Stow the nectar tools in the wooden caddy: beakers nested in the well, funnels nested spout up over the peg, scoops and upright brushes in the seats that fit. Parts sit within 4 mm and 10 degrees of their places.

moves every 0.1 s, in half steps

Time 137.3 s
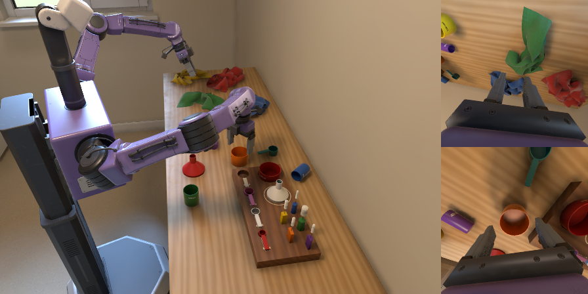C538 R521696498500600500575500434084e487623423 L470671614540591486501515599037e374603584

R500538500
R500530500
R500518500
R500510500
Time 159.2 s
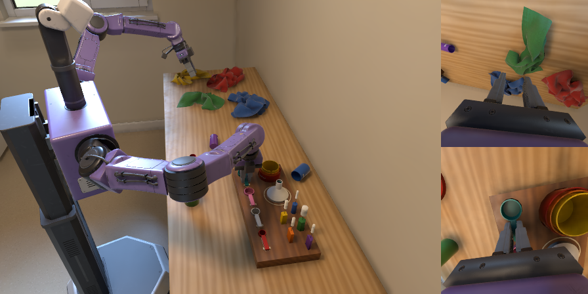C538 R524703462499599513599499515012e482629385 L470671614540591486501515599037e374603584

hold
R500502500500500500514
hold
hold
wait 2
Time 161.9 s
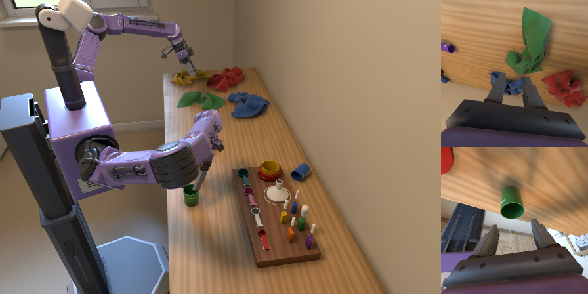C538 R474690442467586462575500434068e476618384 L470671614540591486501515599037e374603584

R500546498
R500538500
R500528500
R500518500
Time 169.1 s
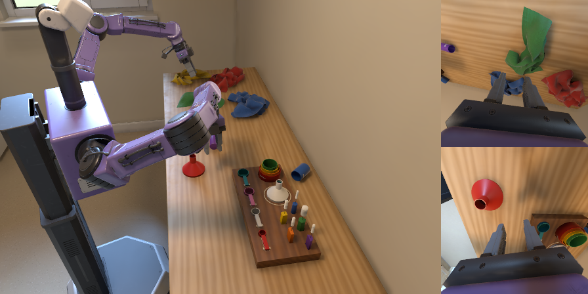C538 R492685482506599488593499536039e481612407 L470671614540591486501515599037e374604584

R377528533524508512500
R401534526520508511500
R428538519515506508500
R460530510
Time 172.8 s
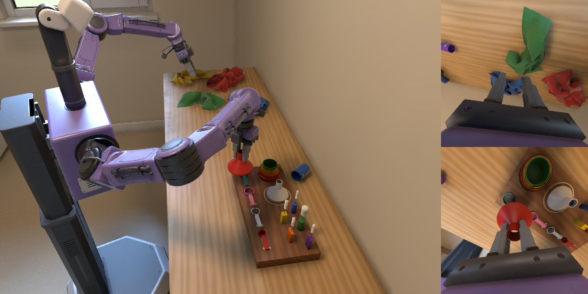C538 R522675459499600500579501439024e478618388 L470671614540591486501515599037e374603584

R623466429498574498500
R621480430498572500500
R613498437498566500500
R591518450498554500500
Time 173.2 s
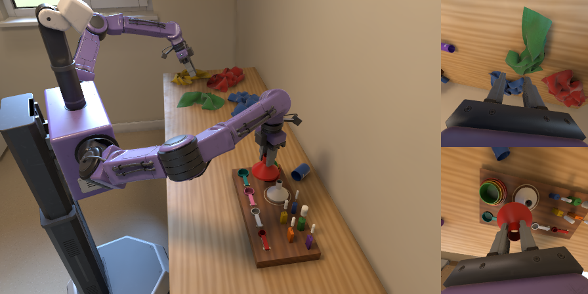C538 R541671448498600500547501412024e480618391 L470671614540591486501515599037e374603584

R567528464498538498500
R536524479498522498500
R516514490
R505504497
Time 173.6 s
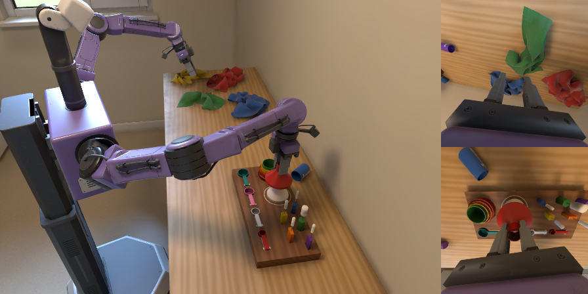C538 R550675443499600500531500405024e482620394 L470671614540591486501515599037e374603584

hold
hold
R502510502500500498500
R503520505501500494500
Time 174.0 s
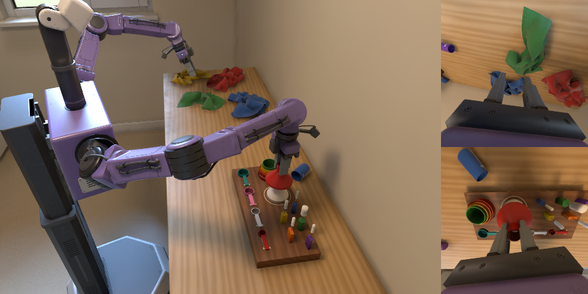C538 R550675443499600500531500405024e482621394 L470671614540591486501515599037e374603584

R502532502
R502538502
R500542500
R500542500
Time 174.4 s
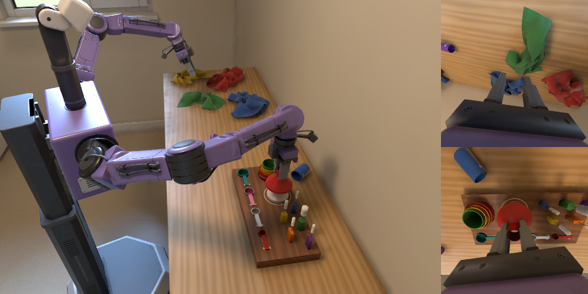C538 R551681443501600500531499405024e483623393 L470671614540591486501515599037e374603584

R500542500
R500542500
R500542500
R500540500
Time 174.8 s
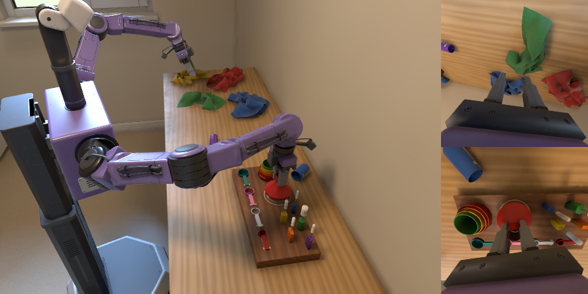C538 R551689443501600500531499405024e484626392 L470671614540591486501515599037e374603584

R500532500
R500520500
hold
R498502500
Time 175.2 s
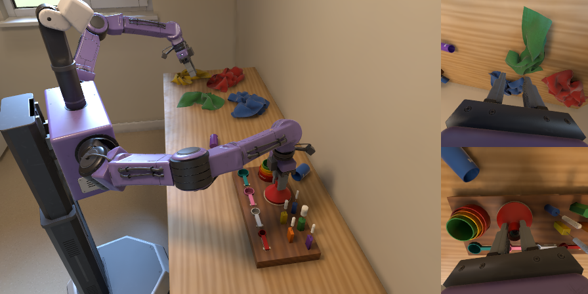C538 R551693443501600500531500405024e484627392 L470671614540591486501515599037e374603584

hold
hold
hold
R500500500500500500514
hold
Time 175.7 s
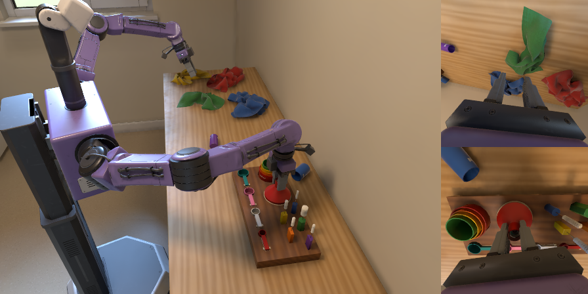C538 R551693443502600500531500405029e484627392 L470671614540591486501515599037e374603584

hold
hold
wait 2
R502470500
R505442505500496498521
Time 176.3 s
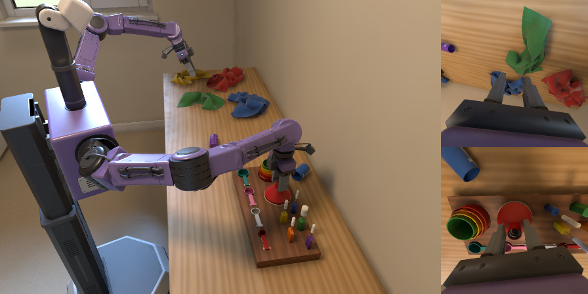C538 R551691443502600500531500405038e484627392 L470671614540591486501515599037e374603584

R521422524503488494500
R535426546506476489500
R552454567508466485500
R563484577511460484500
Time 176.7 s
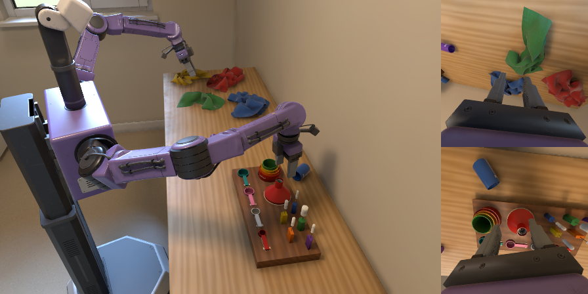C538 R557680451507600504544500410059e485623398 L470671614540591486501515599037e374603584

R568518582511458482500
R568540582513456482500
R561566575513460482500
R552584565511466484500
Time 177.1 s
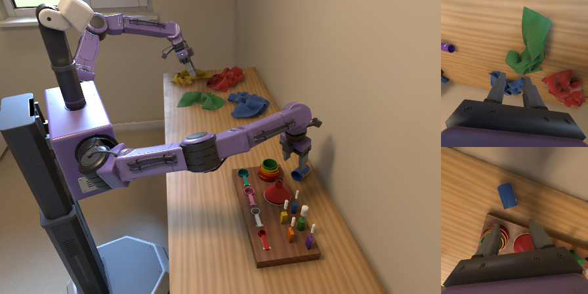C538 R568687464514598513565501424059e489629410 L470671614540591486501514599037e374603584

R539586547508476487500
R527576531506484491500
R514548514
R505524507503496496500
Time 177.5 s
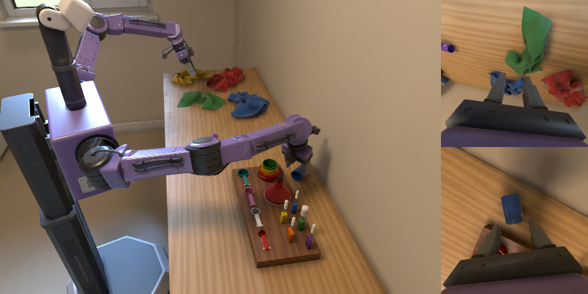C538 R572698470517597518572500430059e491637416 L470671614540591486501515599037e374603584

hold
hold
hold
R502516500
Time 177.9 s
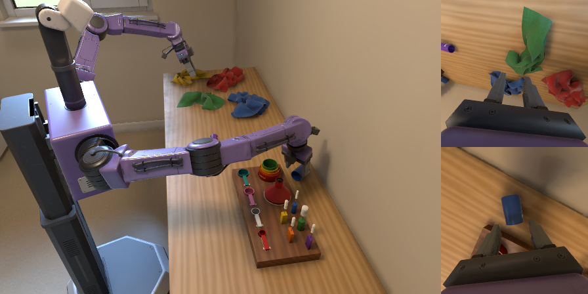C538 R572699470518597518572500430059e491638415 L470671614540591486501515599037e374603584

R502532498
R500544498
R500544500
R500538500
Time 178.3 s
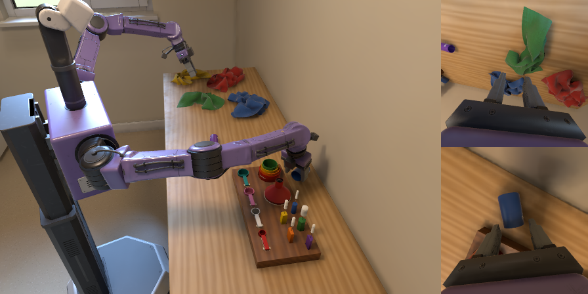C538 R572706469518597518572500430059e492641416 L470671614540591486501515599037e374603584

R500528500
R500518500
hold
hold
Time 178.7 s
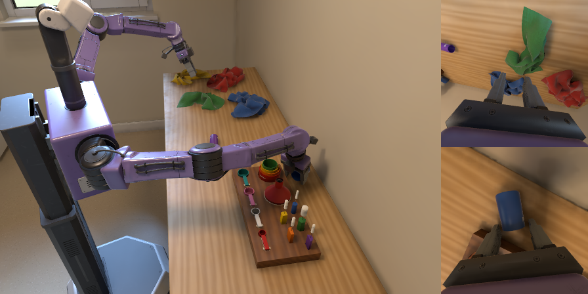C538 R572709470518597518572500430059e492642416 L470671614540591486501515599037e374603584

R500500500
R500500500500498500460
R500500500500498500460
R500500500500500500460
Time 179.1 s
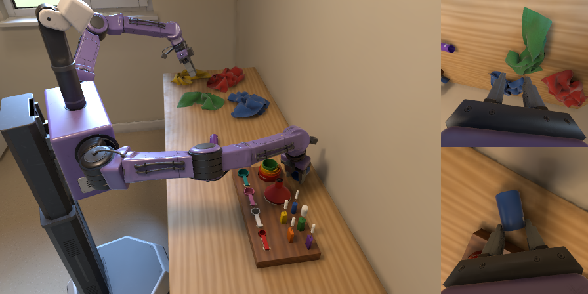C538 R572709470518597518572500431043e492643416 L470671614540591486501515599037e374603584

R500500500500500500490
R500500500500500500490
R500500500500500500490
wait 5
R500468500498498500500
R498434500494496499500
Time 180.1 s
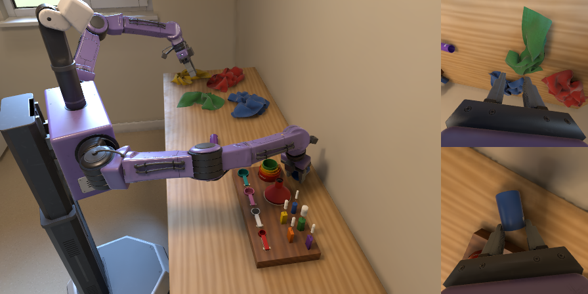C538 R572707470518597518572499431043e492642416 L470671614540591486501515599037e374603584

R490396498483484495500
R479382495467472493500
R471390491449458490500
R467408491439450488500
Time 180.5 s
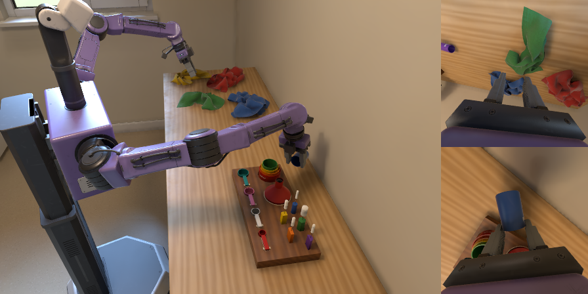C538 R569688469521598503582484446043e490632418 L470671614540591486501515599037e374603584

R465430490433446487500
R467442491433446487500
R467450491433446487500
R469452493433446487500
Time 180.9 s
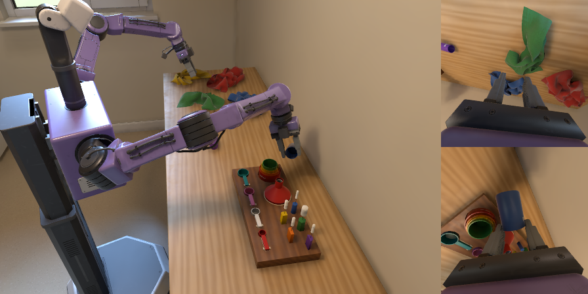C538 R564678467532591475592463484043e486621423 L470671614540591486501515599037e374603584

R469454493434444485500
R470454495434444485500
R470454495434444485500
R470456497433446487500
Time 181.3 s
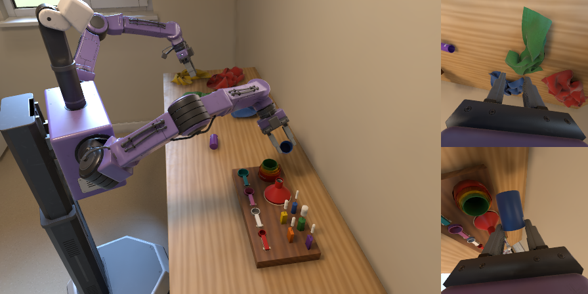C538 R559671467552574456586458530043e481611426 L470671614540591486501515599037e374603584

R469464501433446487500
R469474501433446487500
R471486503434446485500
R471494505435446486500
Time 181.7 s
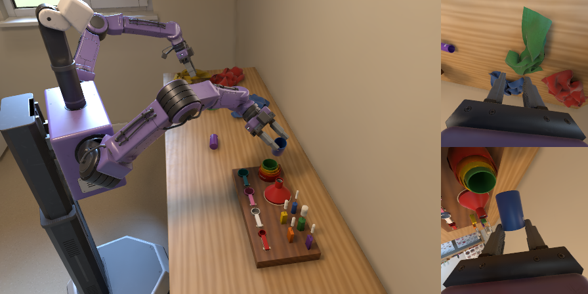C538 R554666467572550452566471569043e475603429 L470671614540591486501515599037e374603584

R470504507437448486500
R472512508441450488500
R474524508451458490500
R481528507463468492500
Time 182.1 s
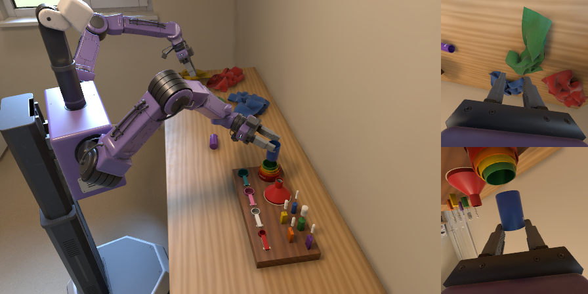C538 R549669468587530461542494591043e470598433 L470671614540591486501515599037e374603584

R489524504477482494500
R496514501
hold
hold
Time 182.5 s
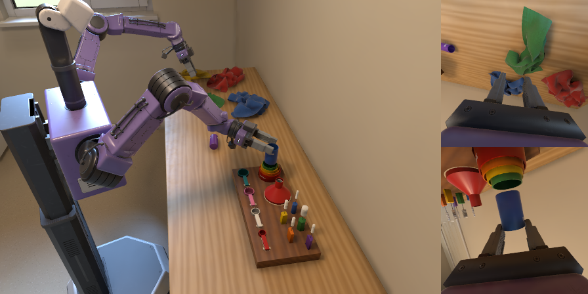C538 R548671469590525464537500593043e469599436 L470671614540591486501515599037e374603584

hold
R500510500502500500500
R500520500504498501500
R502526500
R502524500
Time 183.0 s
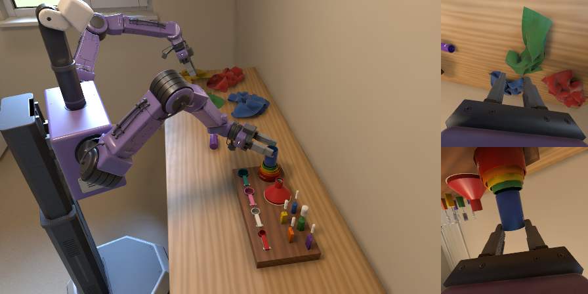C538 R548674469590526465536499593043e470600436 L470671614540591486501515599037e374603584

R500524500
R498528500
R498532500
R500534500
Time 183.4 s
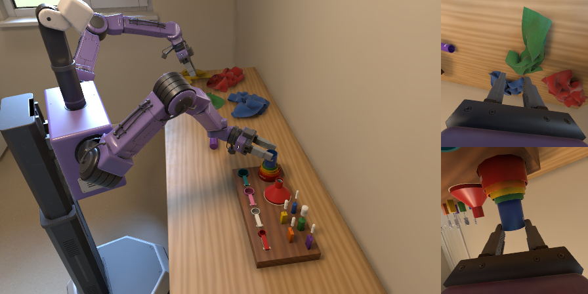C538 R548679469590526465536499593043e471602438 L470671614540591486501515599037e374603584

R500534500
R500532500
R500532500
R500530500
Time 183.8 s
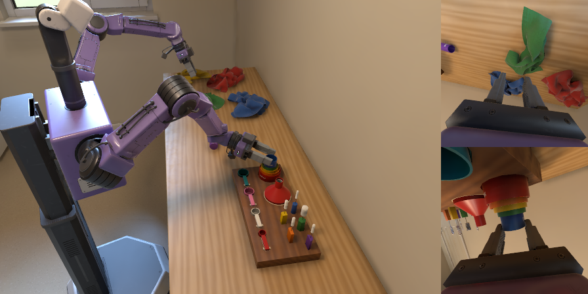C538 R548684469590526465536499593043e473605440 L470671614540591486501515599037e374603584

R500526500
R500518498
hold
hold
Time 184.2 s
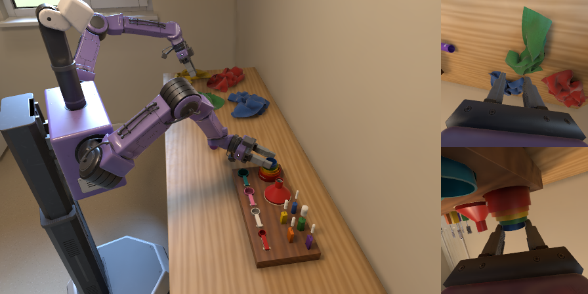C538 R549687469590526465536499593043e474608441 L470671614540591486501515599037e374603584

hold
hold
R500500500500500500514
hold
hold
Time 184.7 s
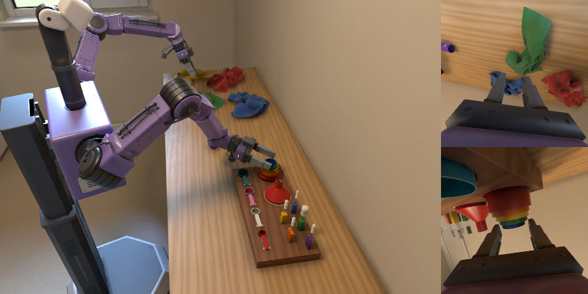C538 R549687469590526465536499593057e474608441 L470671614540591486501515599037e374603584

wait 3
R493470507504504503500
R485446518509510506492
R460440548524524514500
R435462577537538524500
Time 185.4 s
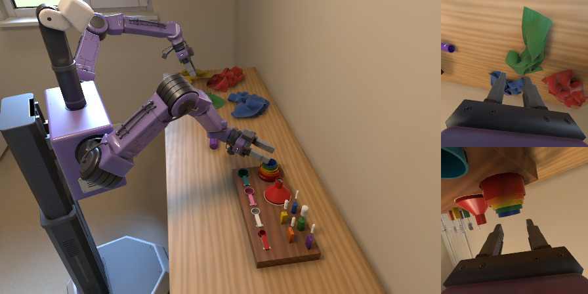C538 R546681471587531462541495591049e472604440 L470671614540591486501515599037e374603584

R412494603547548534500
R405518614552554539500
R400532620554556539500
R399538621554556539500
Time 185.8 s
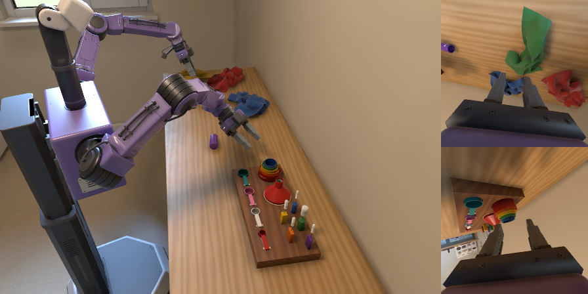C538 R531681489566559452568483572049e472608446 L470671614540591486501515599037e374603584

R397540623555556537500
R399542625555556537500
R398544627555556537500
R398546627554556539500
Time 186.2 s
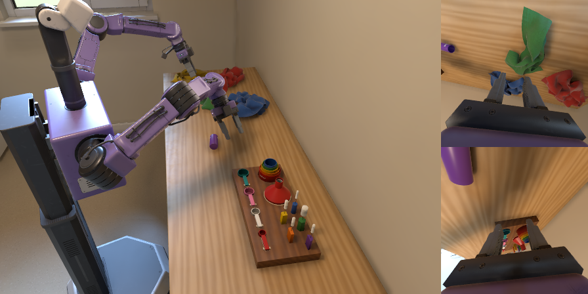C538 R514688510535584458590482540049e473618456 L470671614540591486501514599037e374603584

R401548624555554537500
R408548617551552535500
R426546597542542529500
R445542574531532521500
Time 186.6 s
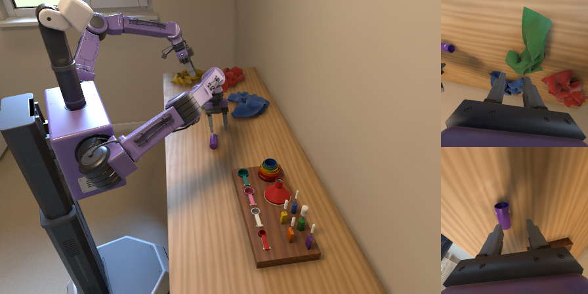C538 R499696530507597479600494507049e474629462 L470671614540591486501515599037e374603584

R466530545520518513500
R484516522
hold
hold
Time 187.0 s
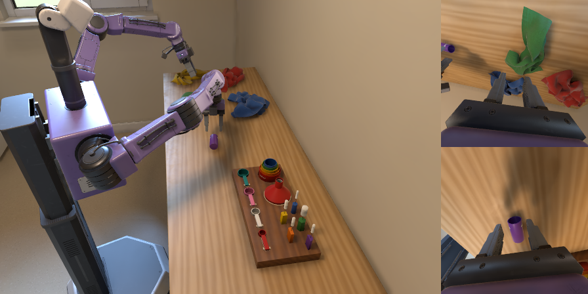C538 R495699536500599487600500499049e474633462 L470671614540591486501515599037e374603584

R500518500
R500534500
R500546498
R500544498
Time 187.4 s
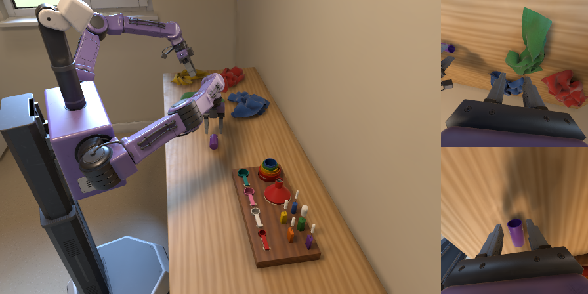C538 R495704536500599487600500499049e475635463 L470671614540591486501515599037e374603584

R500538498
R498530500
R498518500
R498510500
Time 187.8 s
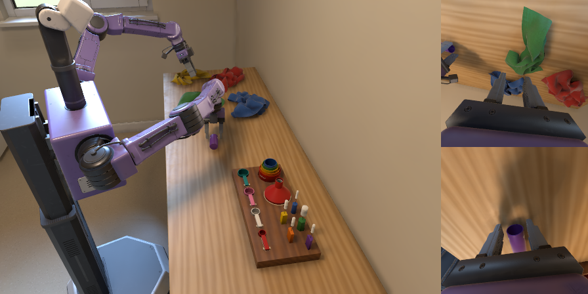C538 R494709536500599487600500499049e475638463 L470671614540591486501515599037e374603584

R500504500
hold
hold
R500500500500500500460
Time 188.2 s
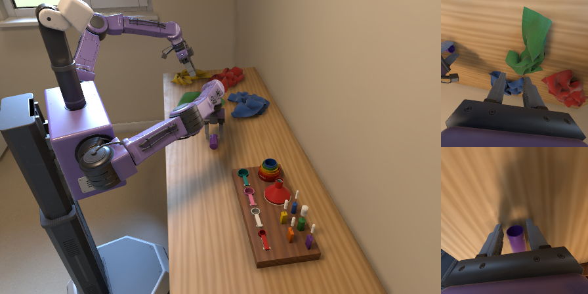C538 R494710536500599487600500499049e475639463 L470671614540591486501515599037e374603584

R500500500500500500460
R500500500500500500465
hold
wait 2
R508470491507504495500
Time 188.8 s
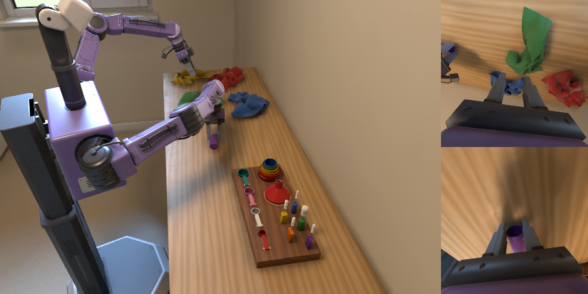C538 R494710536500599487600500499035e475639463 L470671614540591486501515599037e374603584

R520442479514510490500
R542420454528522478500
R562418429541530470500
R577420411553538462500
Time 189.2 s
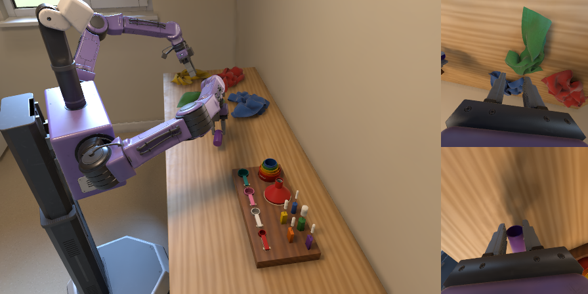C538 R502698528513599503598488486035e482630448 L470671614540591486501515599037e374604584

R583422402559542459500
R583426400562544457500
R583426400562544457500
R583428398562544455500
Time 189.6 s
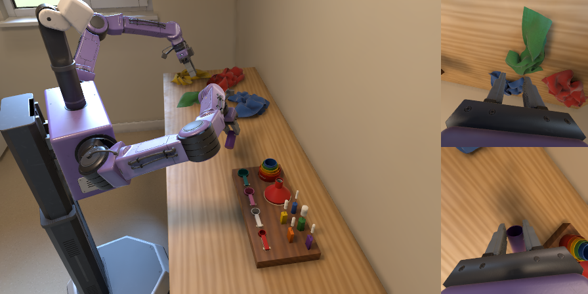C538 R517685511541586530586475455035e488624415 L470671614540591486501515599037e374604584

R586428396560544455500
R586430392560546455500
R587430390562546455500e468548373
R585434390562546455500
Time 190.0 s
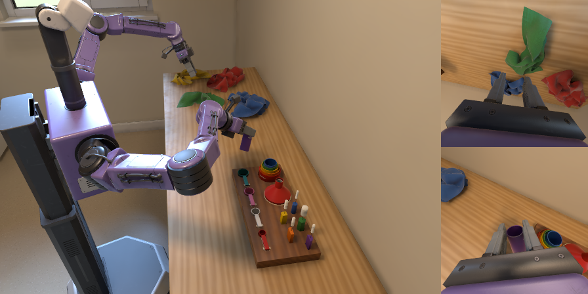C538 R531673493570558542563477426035e484628390 L470671614540591486501515599037e374604584

R585438388562544455500
R581456389558544457500
R575474397553540460500
R558500416544532467500
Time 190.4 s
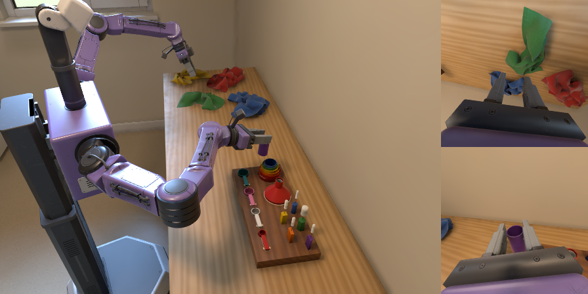C538 R544665475590525537539493408035e477638375 L470671614540591486501515599037e374603584

R542518438532524475500
R524522465
R513514484507508493500
hold
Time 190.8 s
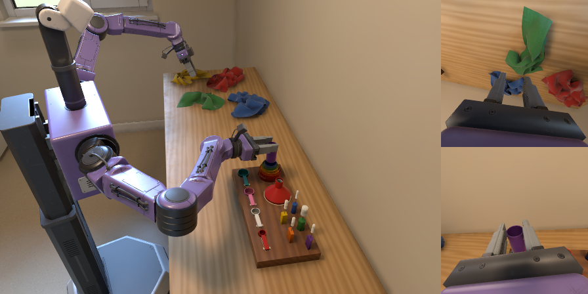C538 R548668469594513531532500405035e476642372 L470671614540591486501515599037e374603584

hold
hold
R498510502502500498500
R497518506504500499500
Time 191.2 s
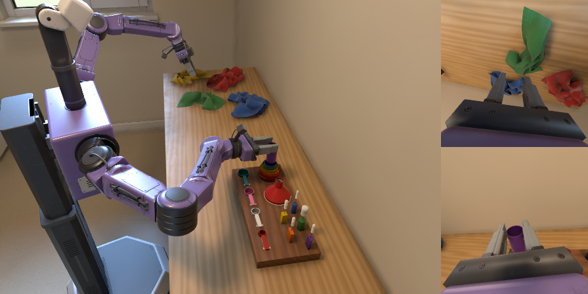C538 R548668469594512531531500405035e476642373 L470671614540591486501515599037e374603584

R497524506
R500522502502500498500
R500526500
R498530500
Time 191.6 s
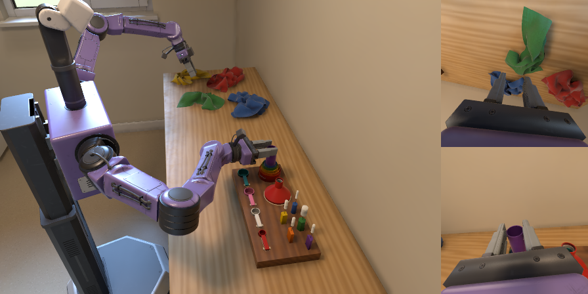C538 R548673469594511531531501405035e477644374 L470671614540591486501515599037e374603584

R498536500
R500536500
R500538500
R500538500
